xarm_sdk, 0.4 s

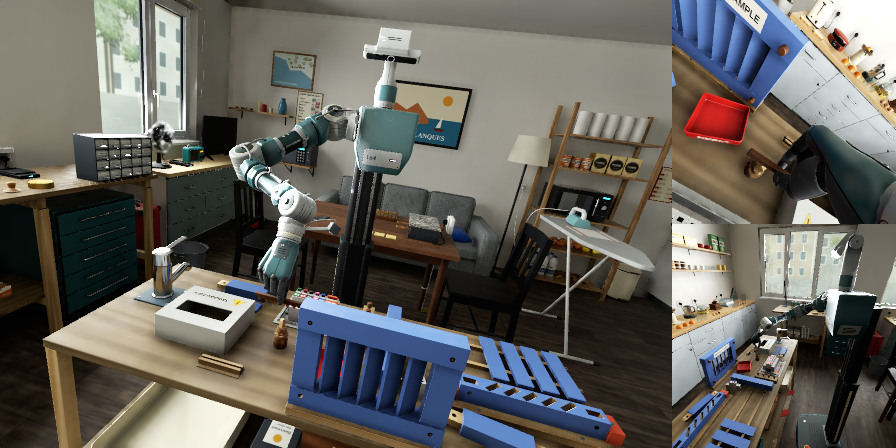R 575 -229 131, -14 0 -99, 97 -20 -13, 0, tips 15 38 124, 16 56 126, 7 45 63, -10 42 56, -22 42 51. Base. Camera 1271 -149 546, -96 3 -29, -1 99 14
arm.set_servo_cartesian([574.6, -229.4, 131.3, -172.3, 1.8, 78.4])
arm.set_gripper_position(0)
arm.move_thumb(15.5, 38.1, 124.2)
arm.move_index(16.0, 56.1, 125.6)
arm.move_middle(6.8, 44.6, 62.6)
arm.move_ring(-10.4, 42.0, 56.3)
arm.move_little(-21.9, 41.6, 51.2)
base.move(0.0, 0.0, 0.0)

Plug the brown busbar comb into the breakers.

arm.set_servo_cartesian([509.9, -167.5, 113.0, -167.2, 2.1, 78.4])
arm.move_thumb(16.4, 48.5, 121.0)
arm.move_index(18.7, 43.7, 121.4)
arm.move_middle(6.7, 44.6, 62.4)
arm.move_ring(-10.6, 42.2, 56.2)
arm.move_little(-21.2, 40.8, 51.6)
